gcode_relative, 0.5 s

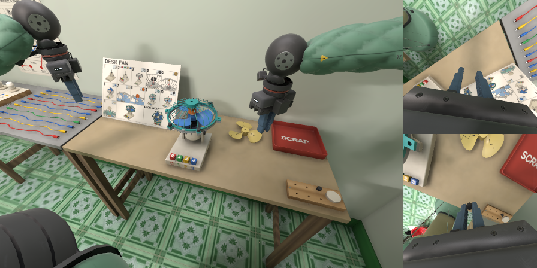R 580 -4 192, 0 -1 -100, 69 -72 0, 12. L 459 604 246, 0 0 -100, 65 76 0, 28. Camera 138 35 509, 71 27 -65, 36 -93 0

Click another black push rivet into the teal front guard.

T1 G91 G1 X38.4 Y124.8 Z14.1 A-0.2 B0.0 C41.4 S0.3
T2 G91 G1 X-0.1 Y0.6 Z-0.2
